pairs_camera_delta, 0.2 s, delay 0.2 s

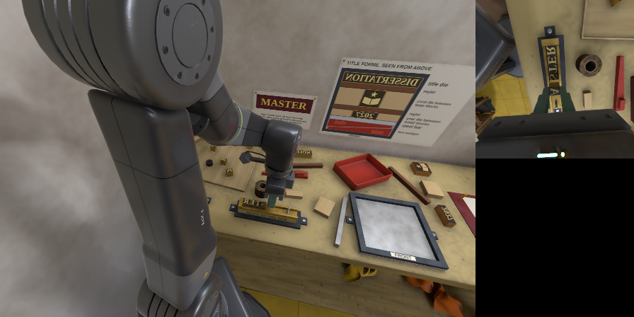R 102 121 632, 0 73 68, 22 -66 71, 21. Camera 604, 0 -73 -68

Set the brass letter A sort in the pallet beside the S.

position x=-2 y=+9 z=+9 grip=-21
